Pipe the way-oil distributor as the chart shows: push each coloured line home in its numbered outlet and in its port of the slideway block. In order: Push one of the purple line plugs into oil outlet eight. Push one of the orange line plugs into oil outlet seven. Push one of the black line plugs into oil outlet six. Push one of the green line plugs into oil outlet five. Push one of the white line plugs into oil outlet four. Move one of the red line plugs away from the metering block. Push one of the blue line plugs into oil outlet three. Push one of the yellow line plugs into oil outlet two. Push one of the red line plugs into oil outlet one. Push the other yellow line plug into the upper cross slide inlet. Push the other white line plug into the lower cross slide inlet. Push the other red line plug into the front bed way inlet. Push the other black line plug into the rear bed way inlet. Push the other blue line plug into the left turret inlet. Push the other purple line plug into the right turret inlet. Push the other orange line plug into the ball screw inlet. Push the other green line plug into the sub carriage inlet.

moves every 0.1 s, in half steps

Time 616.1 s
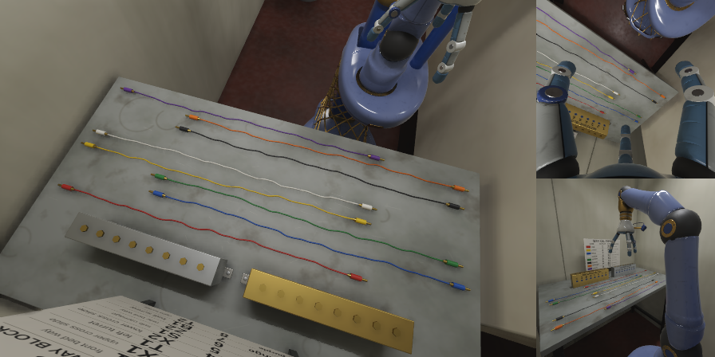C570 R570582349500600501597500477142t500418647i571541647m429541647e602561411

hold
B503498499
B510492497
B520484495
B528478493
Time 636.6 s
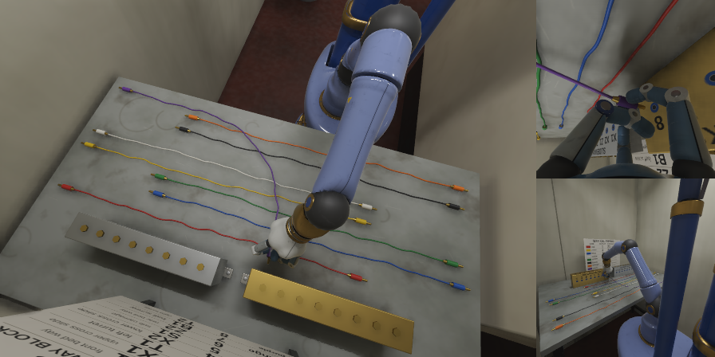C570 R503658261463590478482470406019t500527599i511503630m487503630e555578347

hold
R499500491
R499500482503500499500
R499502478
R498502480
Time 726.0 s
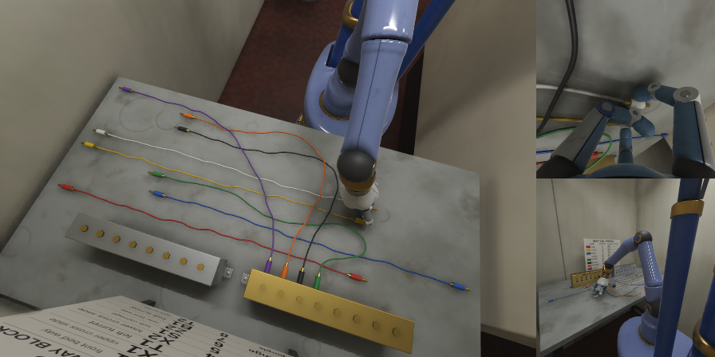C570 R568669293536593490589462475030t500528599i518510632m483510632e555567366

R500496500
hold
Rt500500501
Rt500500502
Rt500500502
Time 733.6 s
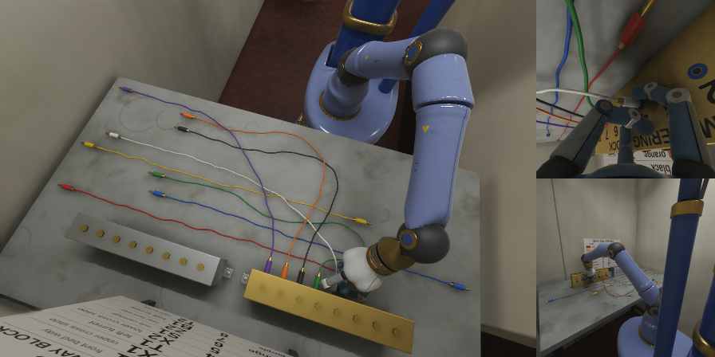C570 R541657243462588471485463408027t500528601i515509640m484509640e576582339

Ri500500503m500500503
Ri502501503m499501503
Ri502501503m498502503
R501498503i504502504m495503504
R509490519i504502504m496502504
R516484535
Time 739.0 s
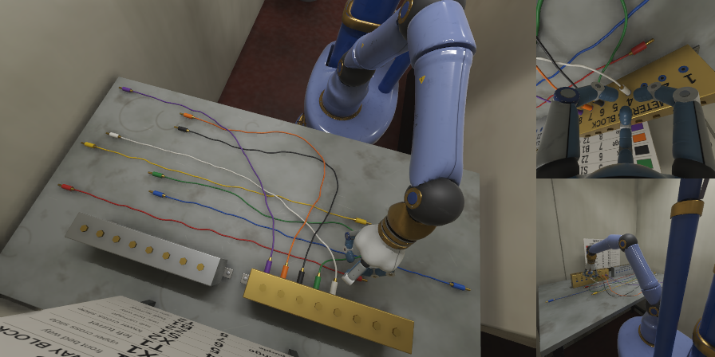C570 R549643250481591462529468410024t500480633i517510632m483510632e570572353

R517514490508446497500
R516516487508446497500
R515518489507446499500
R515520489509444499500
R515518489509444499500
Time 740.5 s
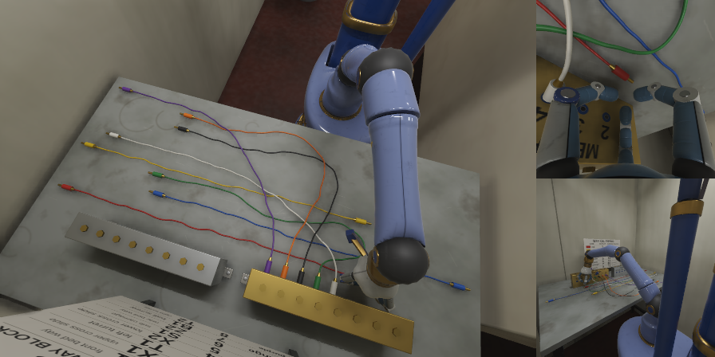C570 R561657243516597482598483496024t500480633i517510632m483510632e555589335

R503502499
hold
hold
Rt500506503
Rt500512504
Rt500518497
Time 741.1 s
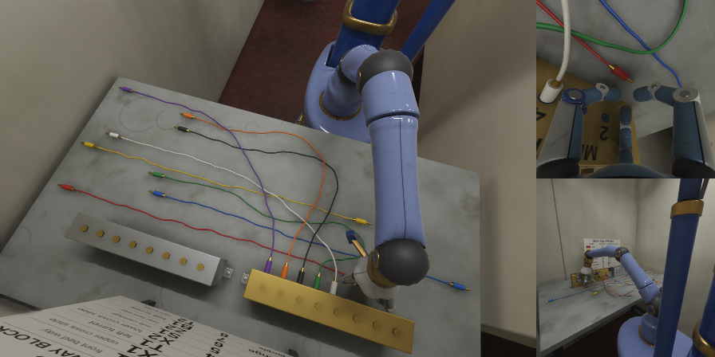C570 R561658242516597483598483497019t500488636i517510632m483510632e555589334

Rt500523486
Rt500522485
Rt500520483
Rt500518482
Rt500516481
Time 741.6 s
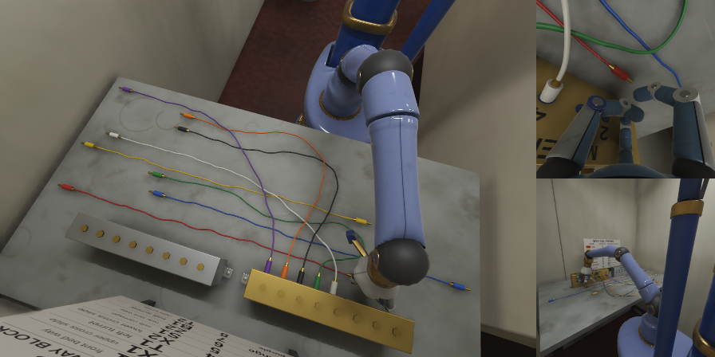C570 R561658242516597483598483497022t500517615i517510632m483510632e555589334

Rt500511486
hold
hold
R497502501t500500498
R497506503t500500499
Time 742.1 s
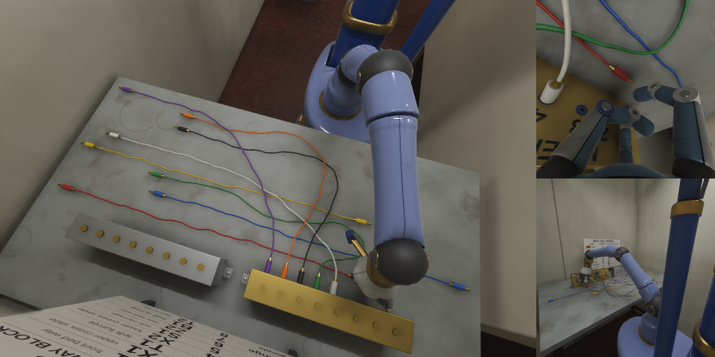C570 R561658243516597483598483497030t500528601i517510632m483510632e555589334

R494508504
R494508504t500500501
R494508504t500500502
R494508504
R494508504t500500498
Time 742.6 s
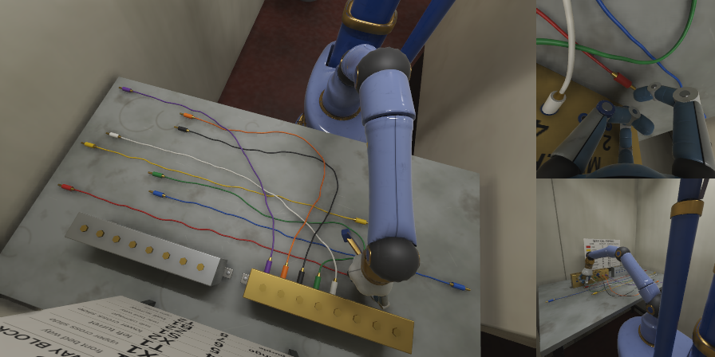C570 R560660244516597483598483497029t500528602i517510632m483510632e554589335

R497510503
R497510503500502500500
R494510504
R494508504
R497510503
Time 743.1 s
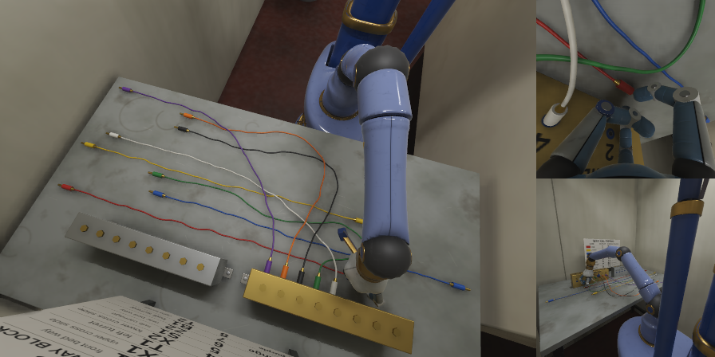C570 R558663244516597482598483496029t500528599i517510632m483510632e553588335

R497510503t500500501
R497510503t500500502
R497510503t500500502
R497512501
R497512501t500500498
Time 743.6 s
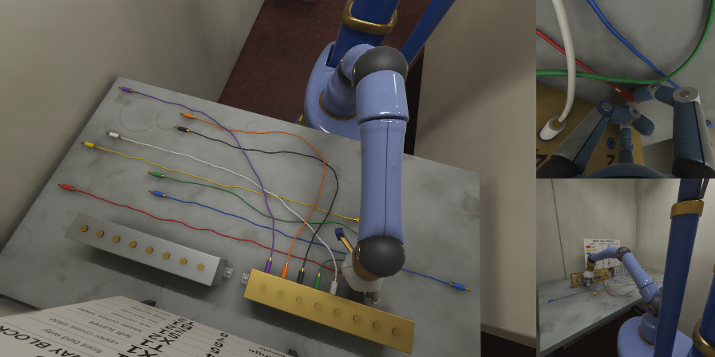C570 R558666245516597483598483496029t500528602i517510632m483510632e553588335

R500510500
R500506500
R500506500e509498499
R500506500e507498499
R502504501t500500501e503500499
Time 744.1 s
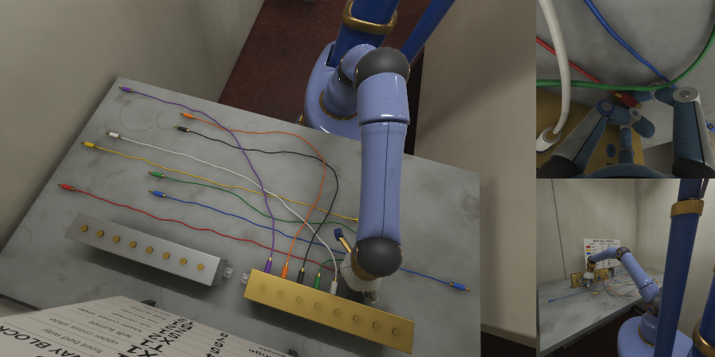C570 R558668245516597483598483496029t500528599i517510632m483510632e553588335

R500506500
R500506500t500500502
R500500500t500500502
hold
Rt500500498
hold
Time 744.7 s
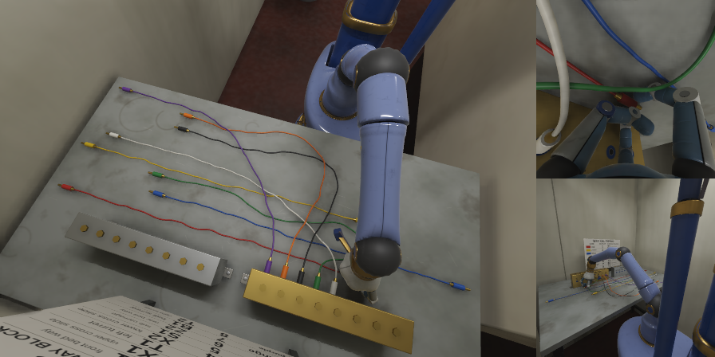C570 R558669245516597483598483496029t500528601i517510632m483510632e553589335

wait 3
Rt500500501
hold
Rt500500502
Rt500500502
hold
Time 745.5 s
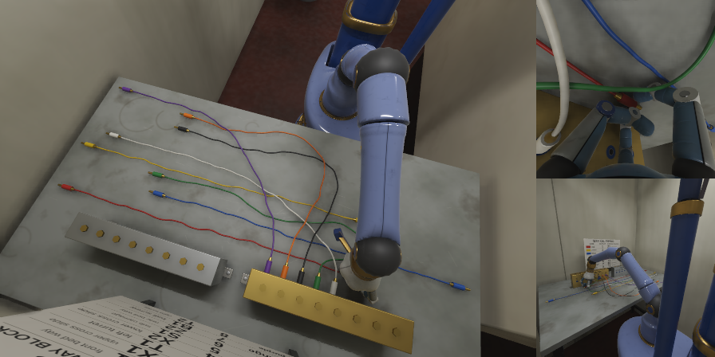C570 R558669245516597483598483496029t500528602i517510632m483510632e553589335

Rt500500498i495496501m505497501
Ri495496502
Ri495496502m509495496
Ri494496501m509495493
Ri490494493m510495493
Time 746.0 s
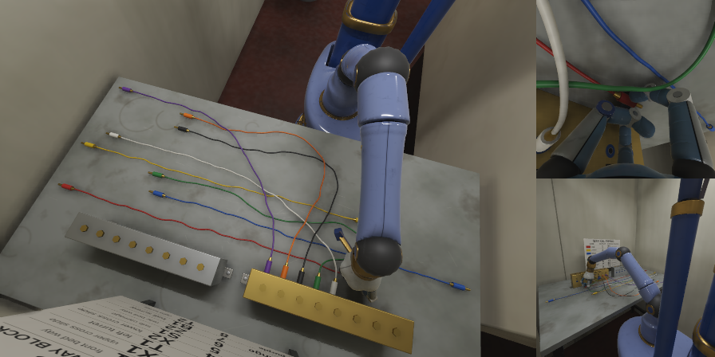C570 R558668245516597483598483496022t500528599i513507634m487506632e554589335

R498502499m510496492
Rt500500501m511497492
Rt500500502i492499495
Ri492501495
Ri492502496
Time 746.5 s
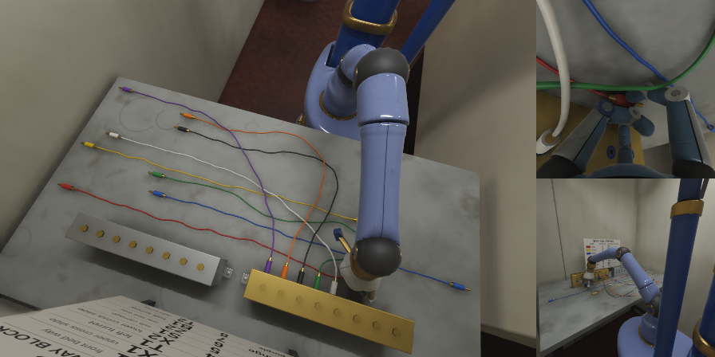C570 R558669245516597483598483496020t500528601i512503631m488504631e553589335

Rt500500498
hold
hold
R504492500
R511484500
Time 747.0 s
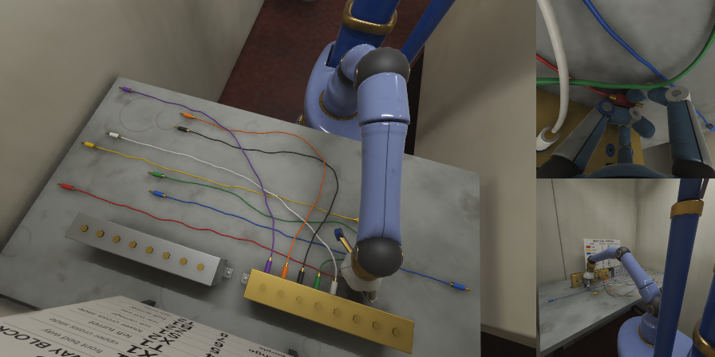C570 R558668245516597483598483496020t500528599i512503631m488505631e554588335

R522480500
R533482499
R548490494
R558496492
R561500493
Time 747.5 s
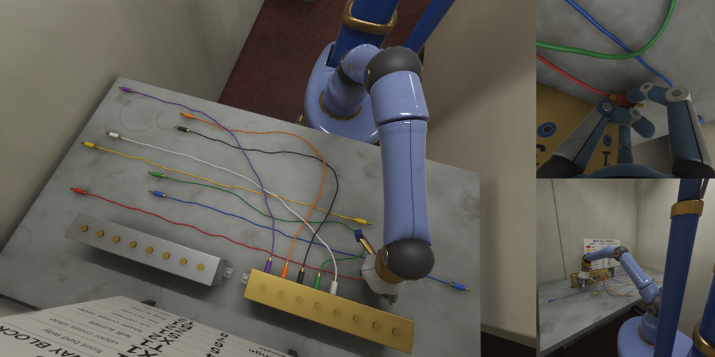C570 R568665244516597483598483496020t500528599i512503631m488505631e558588335

R560500492
R555500493
R546502493
R536508496
R525514497
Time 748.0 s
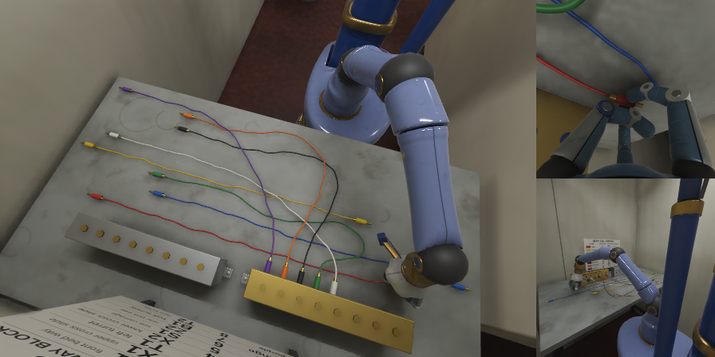C570 R583666242516597483598483496020t500528599i512503631m488505631e565589333

R513516499
R504514500
R500510500
hold
hold
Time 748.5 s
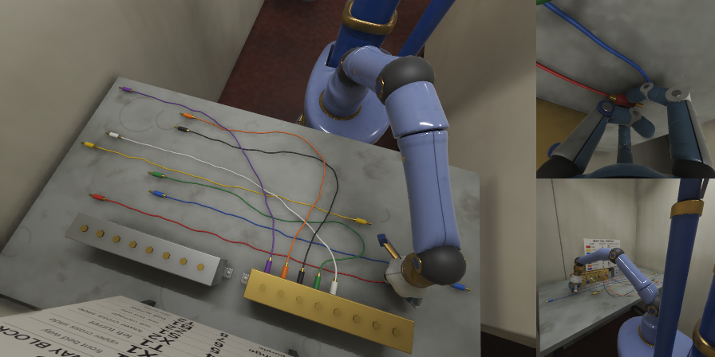C570 R583669242516597483598483496020t500528599i512503631m488505631e565590332

hold
R500480500501502498500i496501498m505499497
R504460500502504496500i499500500m501500500
R519444501505508493500t500499501i501500500m499501500
R541440500506512490500t500498501i501501500m498501500
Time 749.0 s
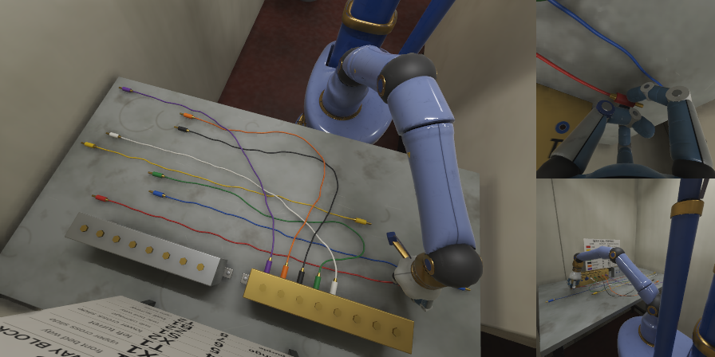C570 R586660242519597484597479491021t500528599i513503632m487505631e566589332

R575450497508516486500t500497502i502502500m498501500
R604470496509518484500t500495504i503502500m497502500
R613490495509518484500t500479519i507506501m493506501
R608502496507516483500t500470524i508507501m492507501
R593514496506514485500t500469522i505506501m494505501
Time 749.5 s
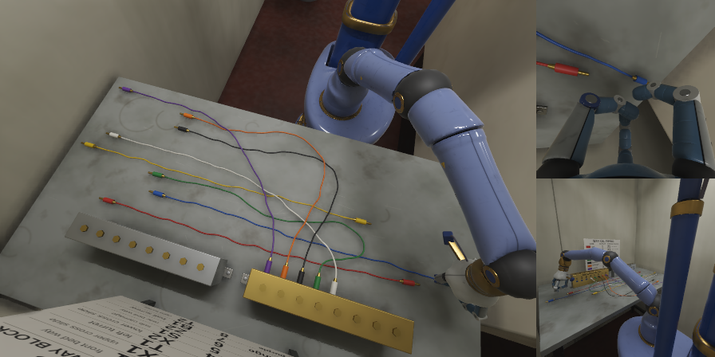C570 R614655241530595487591468474017t500504620i520509632m480511632e575594328

R575520497504512486500t500474516i501503501m498502501
R551522498502510490500t500483509i498500500m501500500
R533522499500506494500t500489505i496499500m503499500
R518514499m504498500
Rt500497501
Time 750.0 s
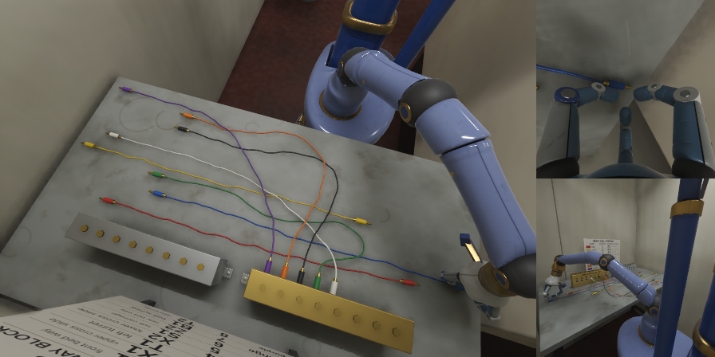C570 R625660240535593487587463468025t500482632i518510633m481511632e580598327

hold
hold
Rt500510506
Rt500514501
Rt500520492
Rt500523486
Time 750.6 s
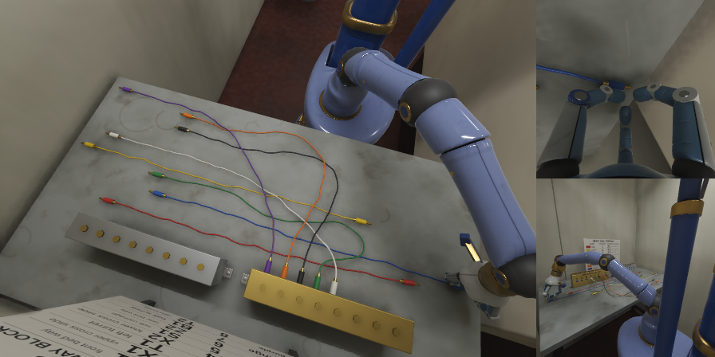C570 R625660240535593486587463468015t500494633i517510632m483510632e580598327

Rt500521484
Rt500519482
Rt500517481
Rt500514483
hold
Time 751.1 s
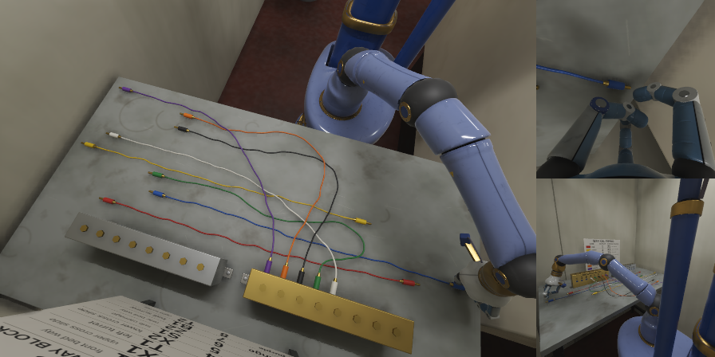C570 R625660240535593486587463468026t500523607i517510632m483510632e580598327

Rt500505495
hold
hold
R497500501t500500499
R495504502501498498500
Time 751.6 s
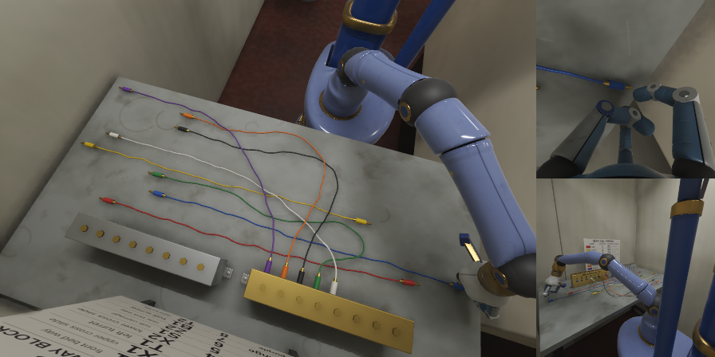C570 R624660240535593487587463468030t500528601i517510632m483510632e580598327

R491506501501496498500t500500501
R491508501500496500500
R491508501
R491506501500496500500t500499498
R493506501
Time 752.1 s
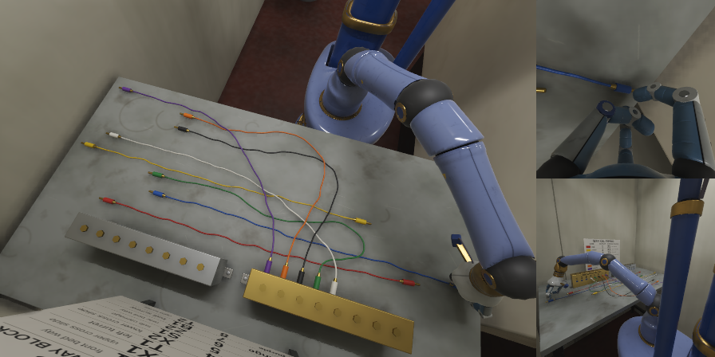C570 R622662240536593488588462471030t500528602i517510632m483510632e578598326

R493508501502496501500t500499497
R493508501502496501500
R491510501500496500500
R492508503500496500500t500500501
R493508501
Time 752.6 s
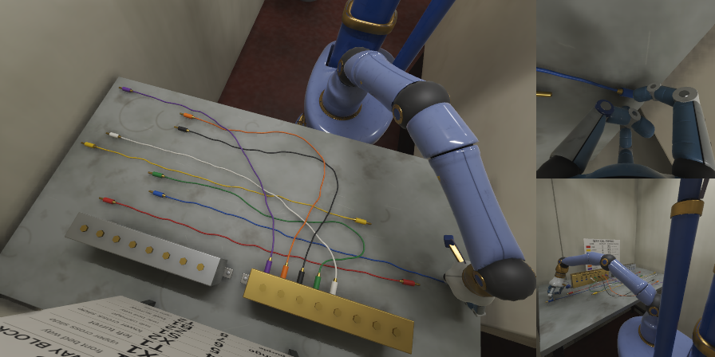C570 R620664241536593490589462474029t500527599i517510632m483510632e577599326

R496510500500498500500t500501502
R496510500t500501502
R497510501
R500510500t500500498
R500508500t500499497
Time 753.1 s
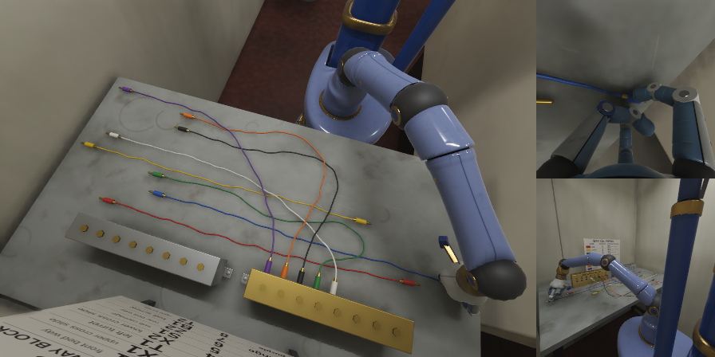C570 R620667241536593490589462475030t500528600i517510632m483510632e576599325

R500506500
R499506502
R500506500
R500506500t500500501
R500506500
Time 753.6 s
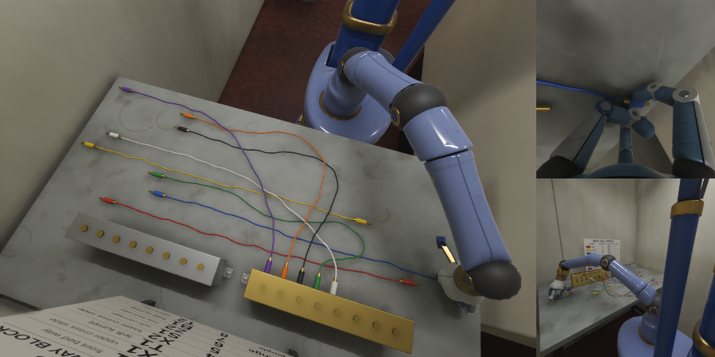C570 R619669241536593490589462475029t500527599i517510632m483510632e576600325

R500506500t500501502
R500506500t500501502
R500500500
Rt500499499
Rt500499497
Rt500499498
hold
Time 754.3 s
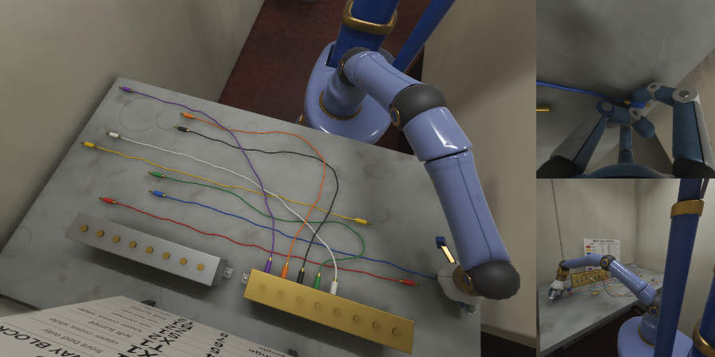C570 R619669241536593490589462475029t500527599i517510632m483510632e576600325

hold
R500498500t500500501
R500496500
Rt500501502
Rt500501502
hold
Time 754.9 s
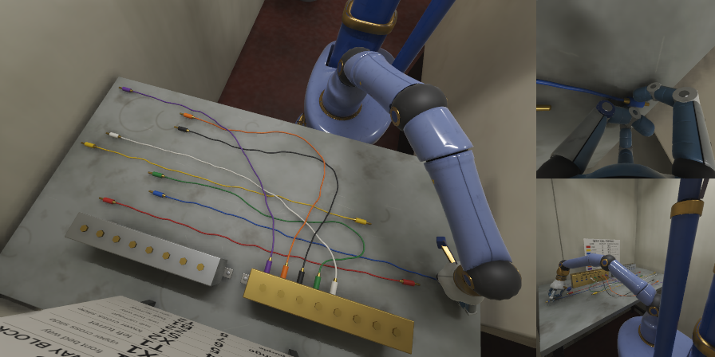C570 R620669241536593490589462475029t500528601i517510632m483510632e576600325

Rt500500498
Rt500499497
Rt500499498
hold
Ri495497502m505497502
Rt500500501i494496500m506496500
Ri491495495m509495495
Rt500501502i490494493m510494493
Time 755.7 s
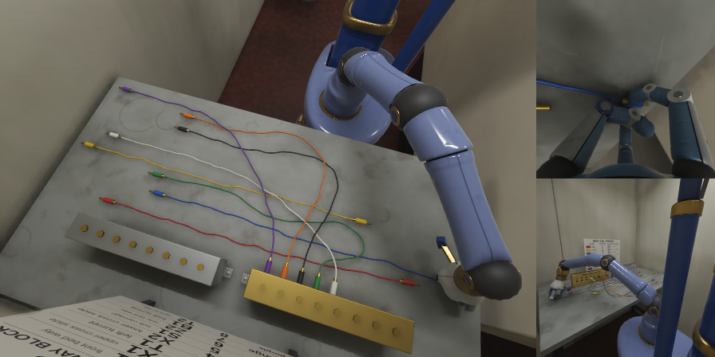C570 R620669241536593490589462475022t500527600i513506632m487506632e576600325

Rt500501502i490495492m510495492
Ri490496492m511497492
Rt500499499i489498493m511499493
Rt500499497
hold
hold
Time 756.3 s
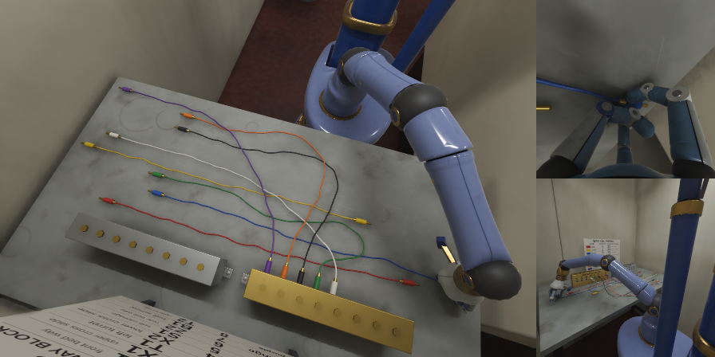C570 R620669241536593490589462475019t500527599i512503630m488504630e576600325

R500482500500502500500
R499466502500506500500
R495452502497518503500
R488448504494530504500
R468448508493542506500
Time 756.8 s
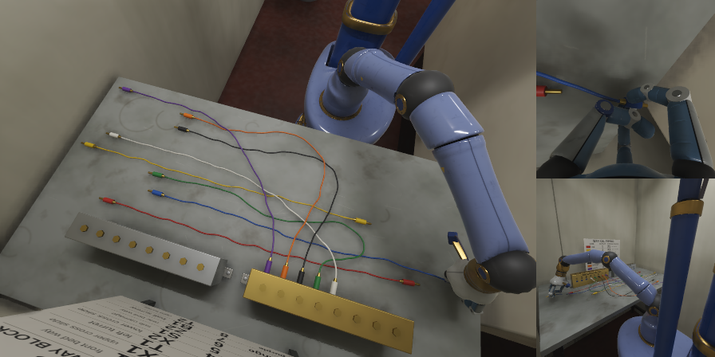C570 R618660241533593483586463464019t500527599i512503630m488504630e577593330

R447454512493550506500
R434470513494552508500
R427486515494552508500
R424496516495552511500
R421498517497554512500
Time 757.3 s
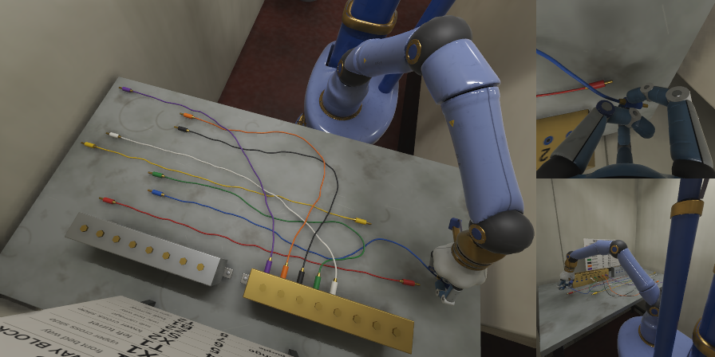C570 R600653244514593466562465430019t500527598i512504630m488504630e577578344

R422500515497554512500
R422500515497552512500
R422500515499552513500
R422500515502552512500
R423500513502554512500
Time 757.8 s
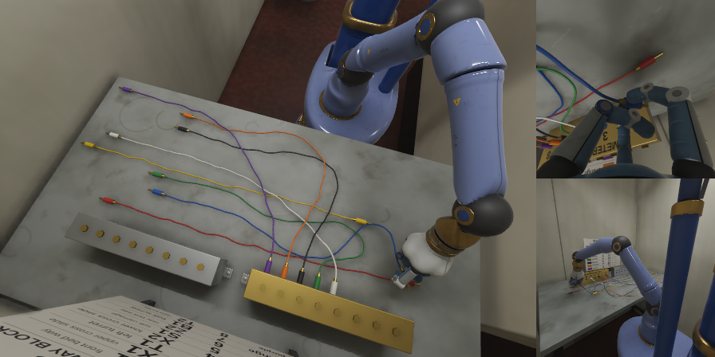C570 R580653248489592463528467410019t500527598i512504630m488504630e580575350

R425502514501552513500
R428502511504550512500
R430504507504546510500
R436510497503536508500
R448512489502522505500
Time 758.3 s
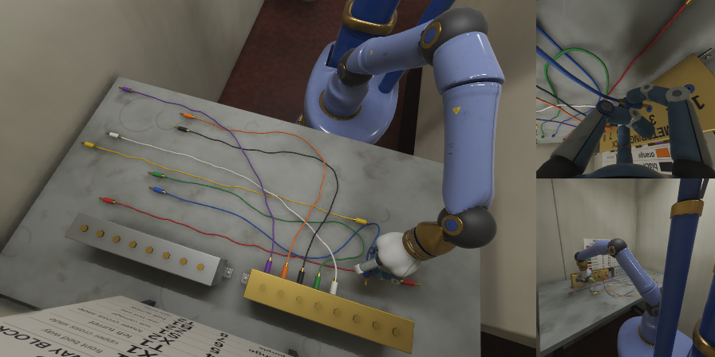C570 R559654251467591475488470405019t500527598i512504630m488504630e583578345

R465514481502510505500
R481516479501504503500
R494512484
hold
hold
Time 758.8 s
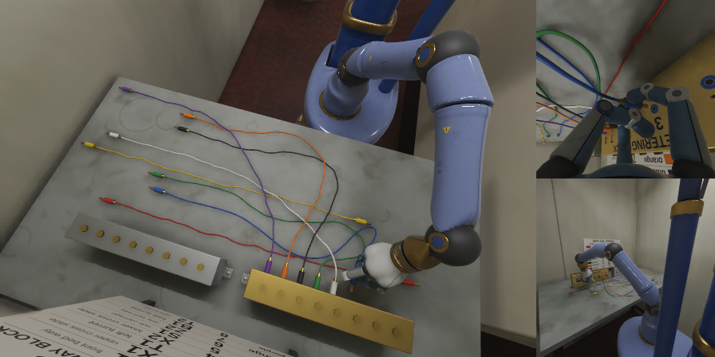C570 R553657247463591479481471406019t500527599i512504630m488504630e582583340

hold
hold
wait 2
R498498488497498501500
R497496477495498502500
R495498481495498502500
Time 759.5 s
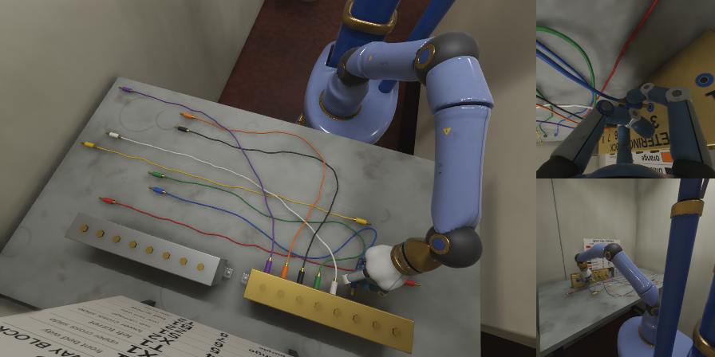C570 R552657245463590478482470406019t500527598i512504630m488504630e582584339

R493502491
R492502494498500499500
R492502494
R493502497
R494502498
